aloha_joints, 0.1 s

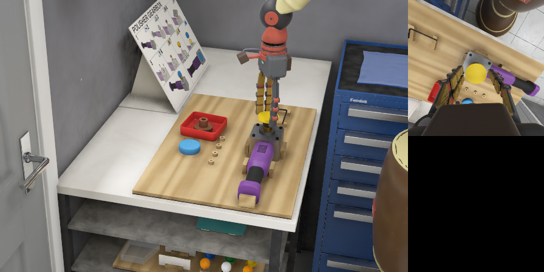R joints 11 9 22 110 0 40 146, 504 -87 132, 0 0 -100, -40 92 0, 66. Torso joints 258. Base. Camera 385 1549 943, 15 -87 -48, -98 -19 2
[0.184, 0.148, 0.379, 1.918, 0.000, 0.696, 2.548, 0.50, 0.258, 0.000, 0.000, 0.000]

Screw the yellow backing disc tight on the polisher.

[0.183, 0.146, 0.384, 1.917, -0.003, 0.695, 2.029, 0.50, 0.258, 0.000, 0.000, 0.000]
